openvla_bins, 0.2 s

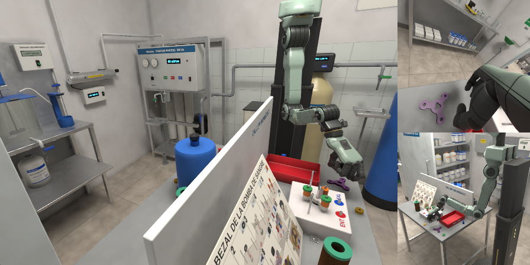R 588 176 804, 4 89 45, 26 42 -87, 23, tips 22 27 129, 22 86 130, 8 52 90, -13 48 79. Base. Camera 576, -5 -92 -38

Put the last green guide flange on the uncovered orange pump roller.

140 127 145 124 101 117 52 128 128 128 128 128 128 128 128 128 128 128 128 128 128 128
